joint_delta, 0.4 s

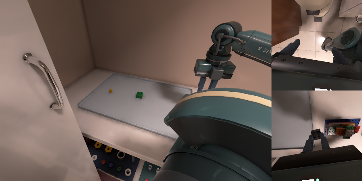R joints 82 134 -70 121 -78 100 51, 136 -543 918, -1 0 -100, -88 -47 1, 24. L joints -46 14 -2 125 1 -80 -161, 133 283 528, 0 13 -99, 13 -98 -13, 110. Torso joints 263. Base. Head -50 36. Camera 86 -67 1207, 52 -62 -58, -77 -64 0

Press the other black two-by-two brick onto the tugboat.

R500500500500500500500489 B500500410 E500500
